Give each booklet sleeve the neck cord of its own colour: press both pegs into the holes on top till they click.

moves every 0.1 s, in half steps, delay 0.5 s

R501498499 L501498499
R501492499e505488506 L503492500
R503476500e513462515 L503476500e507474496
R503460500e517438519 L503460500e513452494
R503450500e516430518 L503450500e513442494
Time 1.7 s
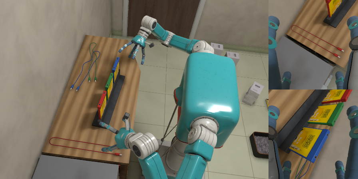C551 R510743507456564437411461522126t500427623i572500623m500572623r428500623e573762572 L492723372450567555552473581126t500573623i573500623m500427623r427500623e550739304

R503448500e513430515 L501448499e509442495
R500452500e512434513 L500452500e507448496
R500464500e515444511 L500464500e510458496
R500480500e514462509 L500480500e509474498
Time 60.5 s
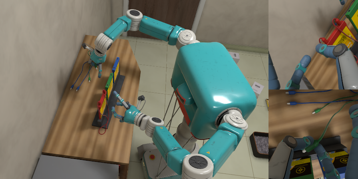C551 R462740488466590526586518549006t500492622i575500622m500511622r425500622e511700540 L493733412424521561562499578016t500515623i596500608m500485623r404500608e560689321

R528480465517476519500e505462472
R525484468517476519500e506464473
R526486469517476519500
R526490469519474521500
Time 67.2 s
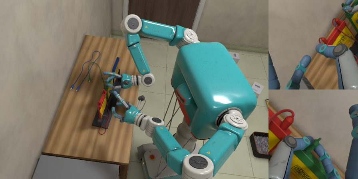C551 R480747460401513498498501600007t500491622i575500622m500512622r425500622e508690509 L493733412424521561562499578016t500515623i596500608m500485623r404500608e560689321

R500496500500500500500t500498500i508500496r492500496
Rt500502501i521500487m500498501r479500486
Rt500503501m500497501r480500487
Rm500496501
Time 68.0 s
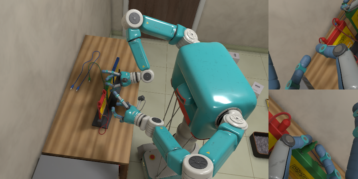C551 R479745460402521497497500600010t500489623i588500615m500513623r413500615e509686513 L493733412424521561562499578016t500515623i596500608m500485623r404500608e560689321

Rt500513492i494500505m500481488r505500504
Rt500513492m500481488r505500504
R503504503t500513492i495500504m500480487r505500504
R503508503500500497500t500515490i495500504m500478484r505500504
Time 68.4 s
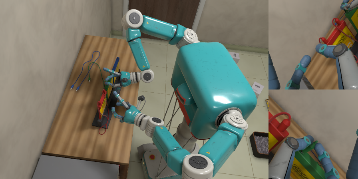C551 R479745460402521497497500600005t500492623i596500609m500510623r404500609e509686513 L493733412424521561562499578016t500515623i596500608m500485623r404500608e560689321

R503514503500500494500t500517488i494500504m500475482r506500504
R503520503502500493500t500519487i496500503m500472479r506500504
R503524503502500493500t500521485m500470476
R501520501500500494500i498500501r504500503
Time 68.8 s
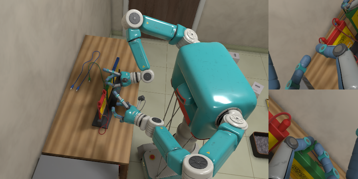C551 R479745460402521497497500600002t500493622i591500613m500509622r409500613e509686513 L493733412424521561562499578016t500515623i596500608m500485623r404500608e560689321

R503522503i499500500
Rr501500500
Ri498500501r498500498
R500520503i495500503
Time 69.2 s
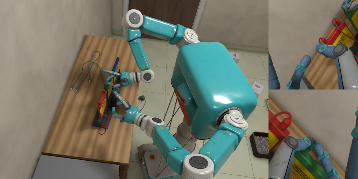C551 R479746460403522497497500600002t500493622i585500617m500509622r416500618e509687513 L493733412424521561562499578016t500515623i596500608m500485623r404500608e560689321

R500510503502500496500
R500502503501500499500
R500502503
hold
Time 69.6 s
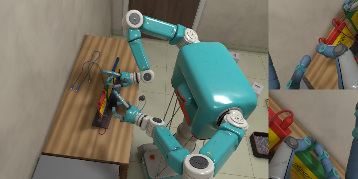C551 R480746460403522497497501600002t500493622i583500618m500509622r419500620e509687513 L493733412424521561562499578016t500515623i596500608m500485623r404500608e560689321

hold
R501500501500500500500t500520485m500471477r494500496
R500498500t500514490i505500497m500478484
Rt500502497i510500494m500493495r489500492
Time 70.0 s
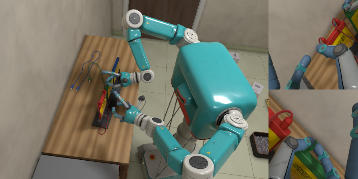C551 R479746460403522497497500600001t500494622i579500621m500508622r420500620e509687513 L493733412424521561562499578016t500515623i596500608m500485623r404500608e560689321

R504496502t500493501i516500489m500505501r485500489
R520488501t500492501m500507501
R537476502t500493502i509500493m500507502
R540458500t500497501m500504501
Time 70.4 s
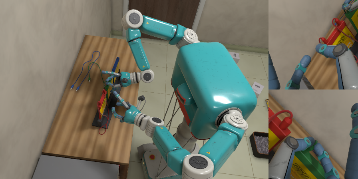C551 R479746460403522497497500600001t500493622i579500621m500508622r418500620e509687513 L493733412424521561562499578016t500515623i596500608m500485623r404500608e560689321

R533442501m500501500e520452498
R523438501t500501500e528436499
R513446499e525446504
R506468500
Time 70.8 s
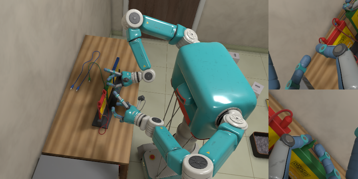C551 R483744460403522497497500600015t500485623i594500610m500514623r406500611e509685513 L493733412424521561562499578016t500515623i596500608m500485623r404500608e560689321

hold
hold
hold
hold
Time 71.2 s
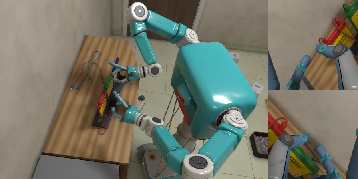C551 R488732460403522497497500600016t500485623i595500610m500515623r405500610e514674513 L493733412424521561562499578016t500515623i596500608m500485623r404500608e560688321

B500500504
B500500510
B500500520
B500501528
R504496499 L504496499 B500502535
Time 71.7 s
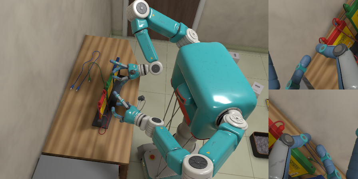C551 R488731461403522497497500600016t500485623i595500610m500515623r405500610e515673513 L493733412424521561562499578016t500515623i596500608m500485623r404500608e560689321

B500503540
R499498499 B500504547
R499498499500498500500 B500505553
L501498499 B500507558
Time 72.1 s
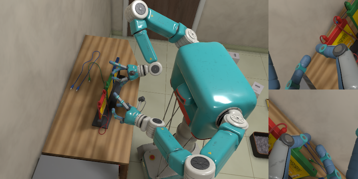C551 R488731457403522493493500600016t500485623i595500610m500515623r405500610e511673509 L494733409421521558559499581016t500515623i596500608m500485623r404500608e566688319

L501498499 B500509562
B500511567
R501498499 B501513572
L501498499500498500500 B502515576
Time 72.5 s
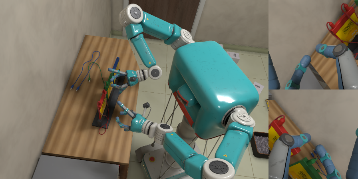C551 R487731440405522478478500597016t500485623i595500610m500515623r405500610e503673497 L501733393413521546546499589016t500515623i596500608m500485623r404500608e584689316

R500498497 B502517577
L500498500 B502520575
B502523574
B502525573
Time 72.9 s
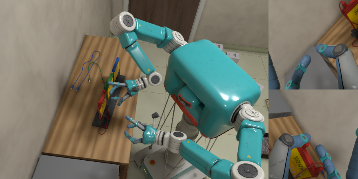C551 R490731417411522459458500591016t500486623i595500610m500515623r405500610e494673477 L513733375406521527528499596016t500515623i596500608m500485623r404500608e610689316

B501528572
B501531570
B501533569
L501498499 B501536563
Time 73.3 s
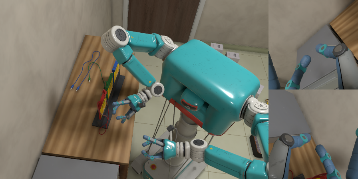C551 R497731393423522441439500579016t500486623i595500610m500515623r405500610e488673448 L529733357402521505505499600016t500515623i596500608m500485623r404500608e640688322

B500539554
B499542550
B499544546
B499547542
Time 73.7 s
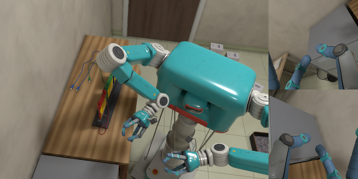C551 R511731368441522423421500561016t500486623i595500610m500515623r405500610e488673418 L551733341404521480479499598016t500515623i596500608m500485623r404500608e668688335

B498549535
B498551528
B497553525
B497555518
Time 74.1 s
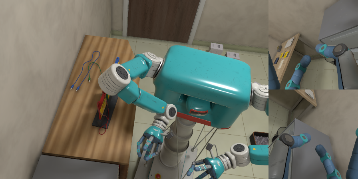C551 R530730347461522411408500540016t500486623i595500610m500515623r405500610e494673394 L576733330412521457456499590016t500515623i596500608m500485623r404500608e687688351

B496556518
L498496504 B496556521
B497556524
hold
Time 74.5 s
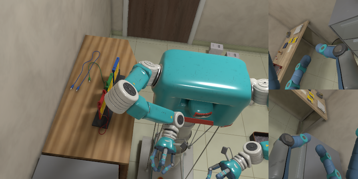C551 R543731337473522406404500527016t500485623i595500610m500515623r405500610e501673378 L590733326419521446444499583016t500515623i596500608m500485623r404500608e698688362

B496557509
R497500500500502500500 B489558500
L494494508499502499500 B478556515
L503492513 B469554523
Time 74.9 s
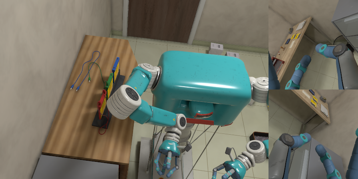C551 R545731336476522406403500525016t500486623i595500610m500515623r405500610e502673375 L592733327420521444442499582016t500515623i596500608m500485623r404500608e700688366

B461553523
R500498500 L500498500 B453552523
B447551523
B441550522
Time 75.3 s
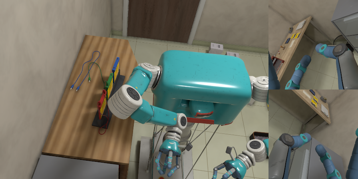C551 R544731340474523406404500527016t500485623i595500610m500515623r405500610e502673384 L591734330419522445443499582016t500515623i596500608m500485623r404500608e699688369

B437549522
B435548522
B434546522
B435545522
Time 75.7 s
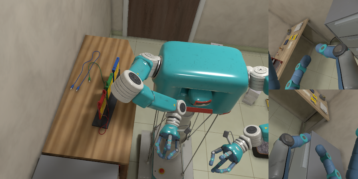C551 R546731363474522406404500527016t500485623i595500610m500515623r405500610e504673404 L594733353419522445444499583016t500515623i596500608m500485623r404500608e701688390

B438544521
B442543521
B447542521
B454542522
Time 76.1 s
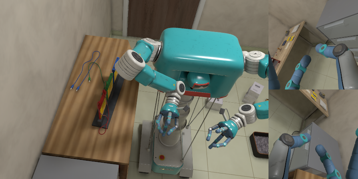C551 R549731388474522406404500527016t500485623i595500610m500515623r405500610e507673433 L596733378419521446444499583016t500515623i596500608m500485623r404500608e704688419

B463541522
B472541522
B481540521
B491540521
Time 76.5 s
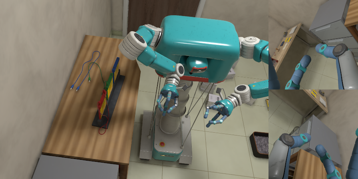C551 R551731415473522406404500527016t500485623i595500610m500515623r405500610e509673459 L599733405419521446444499583016t500515623i596500608m500485623r404500608e707688444

B499540515
B501541496
R499500499 L499500499 B502541462
L490496504 B501540449
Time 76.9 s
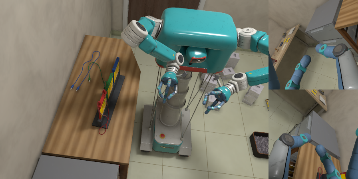C551 R553731431473522406404500527016t500485623i595500610m500515623r405500610e511673472 L600733420419521446444500583016t500515623i596500608m500485623r404500608e708688457

R496496504 B500538444
B500536440
R500498500 L500498500 B500534441
B499532436
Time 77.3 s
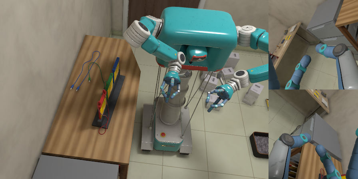C551 R551731433471522407405500530016t500486623i595500610m500515623r405500610e510673475 L598733421417521448447499585016t500515623i596500608m500485623r404500608e706688455

R499498501 L499498501 B499530440
B498528455
B497526466
R501498499 B496525481
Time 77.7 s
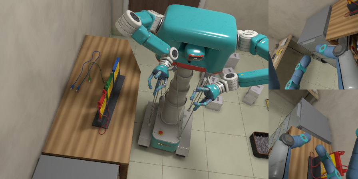C551 R536730443457522412410500544016t500486623i595500610m500515623r405500610e501673494 L581733425410521461460499592016t500515623i596500608m500485623r404500608e691688439

hold
L505496503
hold
hold
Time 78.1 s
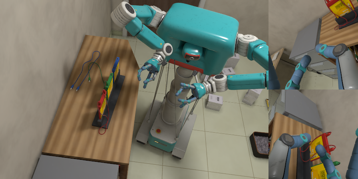C551 R524731455444522420418500558016t500486623i595500610m500515623r405500610e497673509 L565733430405521476475499597016t500515623i596500608m500485623r404500608e677688428

R500498500
hold
hold
hold
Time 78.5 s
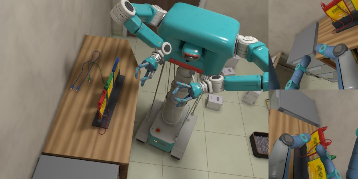C551 R522731457442522421419500559016t500486623i595500610m500515623r405500610e497673510 L563733431405521477477499597016t500515623i596500608m500485623r404500608e677688427

hold
R493496501498508491500t500495500m500505500 B500500500
R487494501497516481500
R479496497496520474500
R480492502493522471500 L504496504
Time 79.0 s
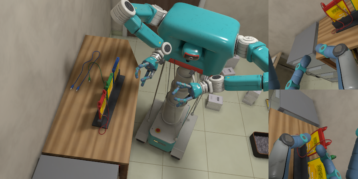C551 R522731457442522421419500559016t500486623i595500610m500515623r405500610e497673510 L563733431405521477477499597016t500515623i596500608m500485623r404500608e677688427

R483488505493522471500
R477492499493524471500
R473494497493524471500
R474492501493524471500
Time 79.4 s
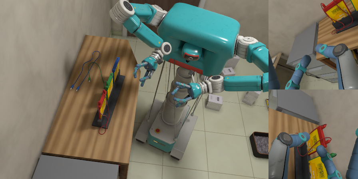C551 R519731456439527426425509565024t500481623i595500610m500518623r405500610e494674512 L562733429405522478477499597016t500515623i596500608m500485623r404500608e676688426

R474490507492526473500
R473490508492526473500 L500496506
R470492505492526473500
R470492502490526474500
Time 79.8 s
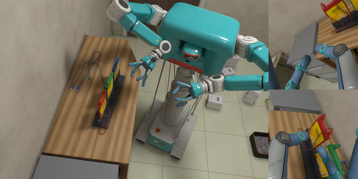C551 R515730456434538435441528576026t500481623i595500610m500519623r405500610e489675516 L563733430405521478477499597016t500515623i596500608m500485623r404500608e677688427

R471492504490526474500
R471492507490524474500
R468492509489526475500 L501496501
R467492511489526475500
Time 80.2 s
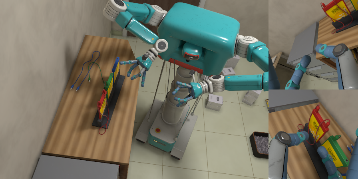C551 R508728457432550446467544583026t500481623i595500610m500520623r405500610e485676521 L563733431405521477477499597016t500515623i596500608m500485623r404500608e677688427

R465492509487526477500
R464492511487526477500
R462494515487528477500
R461496516487528477500
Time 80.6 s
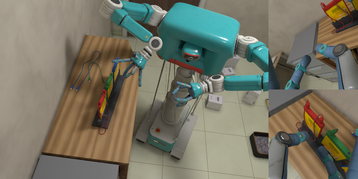C551 R501727459434560455494555583026t500481623i595500610m500520623r405500610e480678527 L563733431405521477477499597016t500515623i596500608m500485623r404500608e677688427

R461496516486528478500
R459498517486528478500
R458500519486528481500
R455502521486528481500
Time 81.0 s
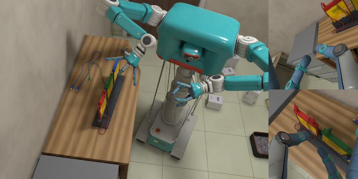C551 R494727460437567461517561577026t500481623i595500610m500520623r405500610e476680534 L563733431405521477477499597016t500515623i596500608m500485623r404500608e677688427

R452506524486528481500
R449510527484528479500
R446518529483530481500
R443524535484530482500
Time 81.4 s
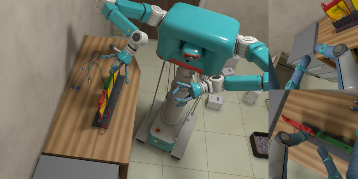C551 R484727464442574466544563564026t500481623i595500610m500520623r405500610e472682542 L563733431405521477477499597016t500515623i596500608m500485623r404500608e677688427

R440534537484528482500
R439544540484530482500
R441554542484530482500
R439564543487530482500
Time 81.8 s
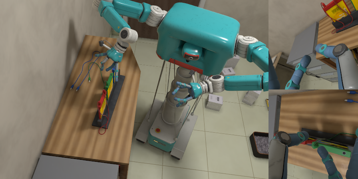C551 R473730469447579469565561545026t500481623i595500610m500520623r405500610e468685553 L563733431405521477477499597016t500515623i596500608m500485623r404500608e677688427

R442572543488530481500
R446578542488530481500
R452578540488530481500
R457576538488532481500
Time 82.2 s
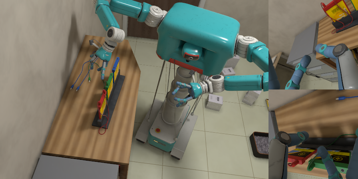C551 R460739477452582471581555521026t500481623i595500610m500520623r405500610e466690565 L563733431405521477477499597016t500515623i596500608m500485623r404500608e677688427

R461572534490532482500e499508511
R464566532493530483500e498510504
R472550525494526484500
R480538520495522488500
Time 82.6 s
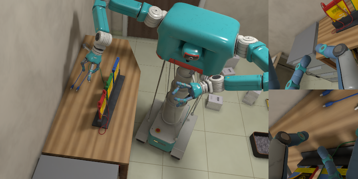C551 R447756486458587473590543497026t500481623i595500610m500520623r405500610e466695573 L563733431405521477477499597016t500515623i596500608m500485623r404500608e677688427

R489520512498512494500
R498506504499504499500
hold
R501496501
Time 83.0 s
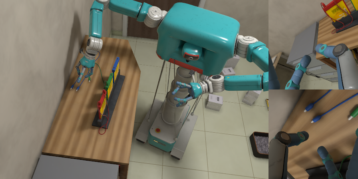C551 R439772493464590476592529473026t500481623i595500610m500520623r405500610e465698575 L563733431405521477477499597016t500515623i596500608m500485623r404500608e677688427

R500496500501500499500
R493500493506498492500
R487504485511498485500
R481508479514498480500
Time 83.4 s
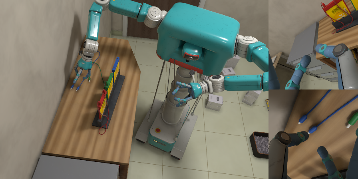C551 R437777495466591477590524465026t500481623i595500610m500520623r405500610e465698574 L563733431405521477477499597016t500515623i596500608m500485623r404500608e677688427

R479510476516498475500
R480516478514498474500
R486524481513498478500
R491534490508498488500
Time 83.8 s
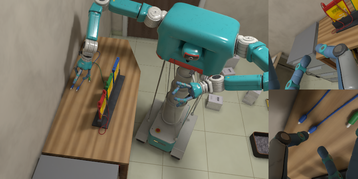C551 R436777494472594481592521467026t500481623i595500610m500520623r405500610e465699571 L563733431405521477477499597016t500515623i596500608m500485623r404500608e677688427

R497542497
R500544503
R501542504
R501536501
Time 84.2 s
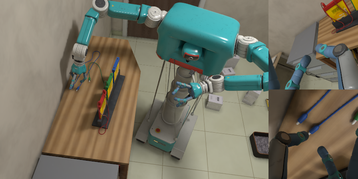C551 R432781489489599490595508469026t500481623i595500610m500520623r405500610e463705558 L563733431405521477477499597016t500515623i596500608m500485623r404500608e677688427

R499526501
R501512501
hold
R500504503t500506500m500498501
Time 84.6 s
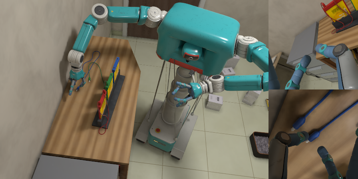C551 R432791489492599493595505470026t500481623i595500610m500520623r405500610e463710555 L563733431405521477477499597016t500515623i596500608m500485623r404500608e677688427

hold
hold
Rt500506500m500497501
Rt500506500m500497501
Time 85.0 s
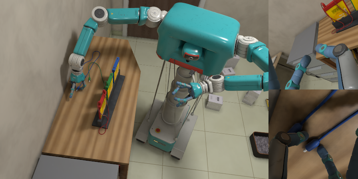C551 R432795488492599492595505470024t500480623i595500610m500518622r405500610e463712554 L563733431405521477477499597016t500515623i596500608m500485623r404500608e677688427

Rt500506500m500497501
Rt500506499m500496500
Rt500504497i501500499m500495498r499500499
Rt500512492i499500501m500483490r501500501
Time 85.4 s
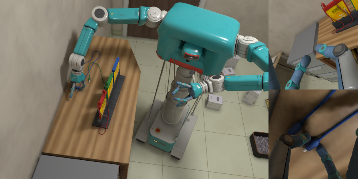C551 R432795488492599492595505470017t500486623i595500610m500517622r405500610e463712554 L563733431405521477477499597016t500515623i596500608m500485623r404500608e677688427

Rt500519487i496500503m500473482r504500503
R498496504t500521485i494500505m500472479r506500505
R500478503i494500504m500472480r506500504e501484501
R501460501i495500504r505500504e501474507
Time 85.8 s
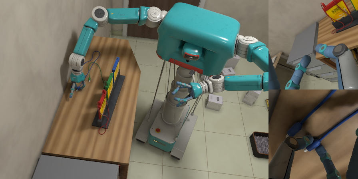C551 R432795488492599492595505470009t500492624i595500610m500514623r405500610e463712554 L563733431405521477477499597016t500515623i596500608m500485623r404500608e677688427

R501450501i494500504r506500504
R500450503i494500504r506500504
R500456500i496500503r504500502
R500468500i496500502r503500502
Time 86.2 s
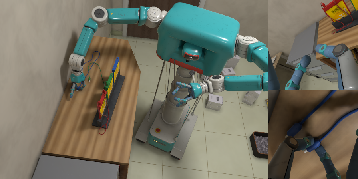C551 R432795489492599493595505470006t500493622i591500613m500513622r409500613e463711554 L563733431405521477477499597016t500515623i596500608m500485623r404500608e677688427

R501484501i498500501r503500502
hold
Ri498500501r501500500
hold
